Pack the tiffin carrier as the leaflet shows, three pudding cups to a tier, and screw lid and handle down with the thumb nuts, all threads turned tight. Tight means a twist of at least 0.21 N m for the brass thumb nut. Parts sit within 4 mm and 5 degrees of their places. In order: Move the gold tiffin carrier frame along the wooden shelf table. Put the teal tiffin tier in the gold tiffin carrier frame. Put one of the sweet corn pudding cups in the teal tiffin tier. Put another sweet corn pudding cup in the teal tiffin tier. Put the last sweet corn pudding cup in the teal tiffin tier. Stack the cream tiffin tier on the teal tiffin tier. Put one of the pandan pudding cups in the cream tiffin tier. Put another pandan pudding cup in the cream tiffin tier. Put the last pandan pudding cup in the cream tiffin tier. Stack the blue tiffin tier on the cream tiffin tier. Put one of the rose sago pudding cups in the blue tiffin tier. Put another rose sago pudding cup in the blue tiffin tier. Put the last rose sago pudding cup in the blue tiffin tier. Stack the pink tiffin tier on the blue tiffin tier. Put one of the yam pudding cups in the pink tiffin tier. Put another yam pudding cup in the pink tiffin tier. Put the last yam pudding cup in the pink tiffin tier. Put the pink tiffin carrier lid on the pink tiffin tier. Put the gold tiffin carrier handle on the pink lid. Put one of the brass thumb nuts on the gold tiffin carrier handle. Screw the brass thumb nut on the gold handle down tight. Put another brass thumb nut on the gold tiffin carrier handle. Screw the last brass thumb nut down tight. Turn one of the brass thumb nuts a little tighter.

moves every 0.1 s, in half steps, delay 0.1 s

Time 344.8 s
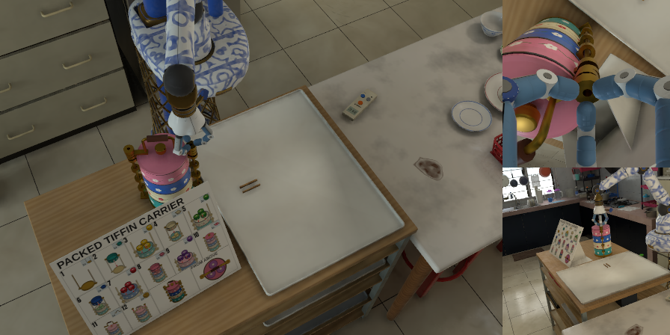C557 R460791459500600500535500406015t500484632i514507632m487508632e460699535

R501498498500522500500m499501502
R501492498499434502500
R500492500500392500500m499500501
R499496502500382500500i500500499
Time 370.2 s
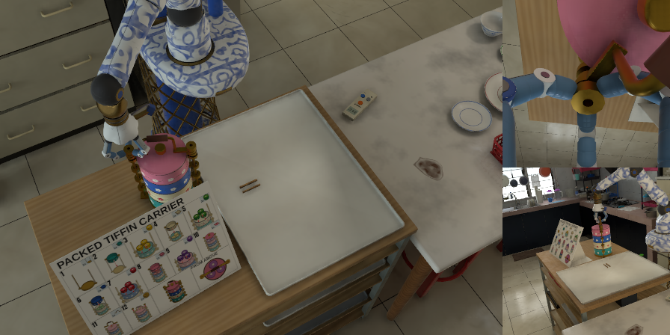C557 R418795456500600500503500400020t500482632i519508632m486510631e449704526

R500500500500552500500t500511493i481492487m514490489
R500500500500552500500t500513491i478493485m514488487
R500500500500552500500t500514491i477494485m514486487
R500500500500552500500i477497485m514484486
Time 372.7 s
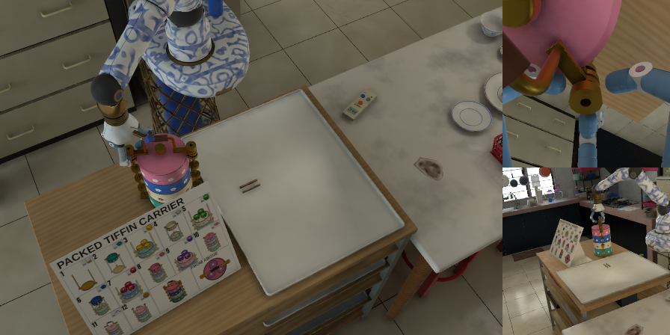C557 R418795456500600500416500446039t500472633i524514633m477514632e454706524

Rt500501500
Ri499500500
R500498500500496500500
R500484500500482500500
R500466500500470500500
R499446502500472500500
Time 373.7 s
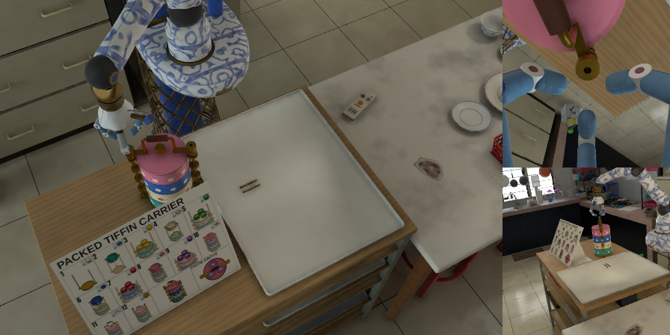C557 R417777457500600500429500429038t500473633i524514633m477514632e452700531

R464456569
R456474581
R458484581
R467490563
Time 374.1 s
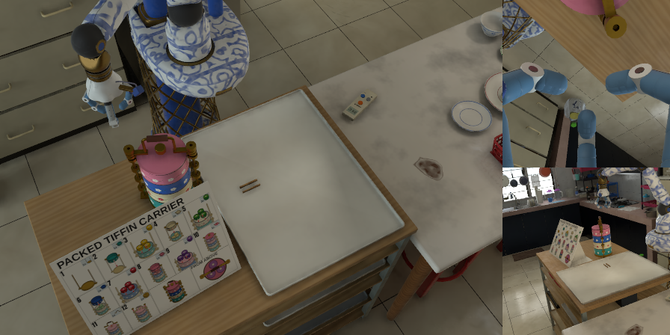C557 R409769472500600499429499430038t500473633i524514633m477514632e448694545

R477494543
R487498523
hold
hold
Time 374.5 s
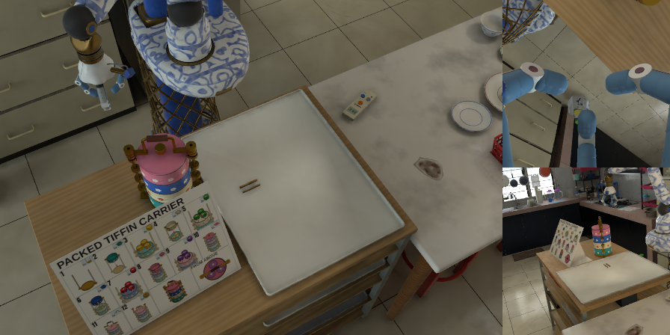C557 R405767480500600500429500430038t500473633i524514633m477514632e447692550

hold
hold
hold
hold
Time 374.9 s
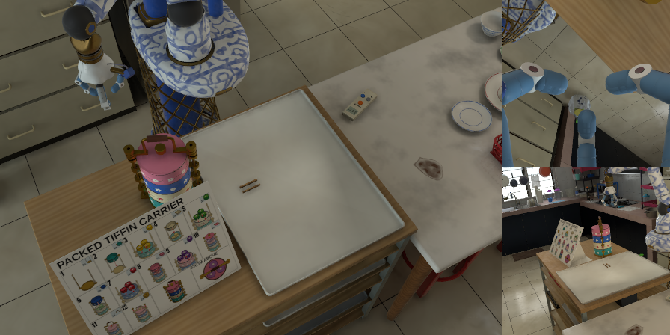C557 R405767480500600500429500430038t500473633i524514633m477514632e447692549

hold
hold
hold
hold
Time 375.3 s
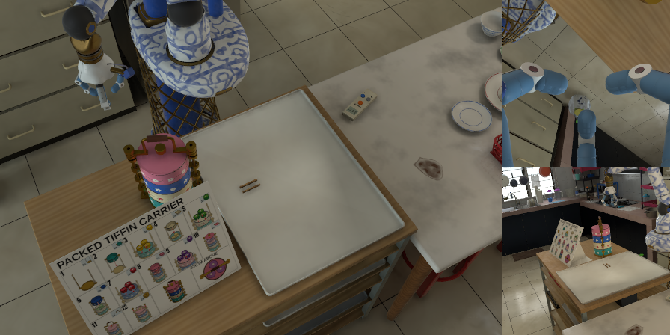C557 R405767480500600500429500430038t500473633i524514633m477514632e447692549

hold
hold
hold
hold
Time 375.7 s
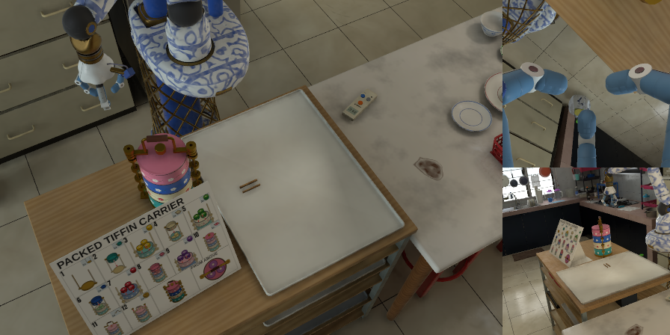C557 R405767480500600500429500430038t500473633i524514633m477514632e447692549

done
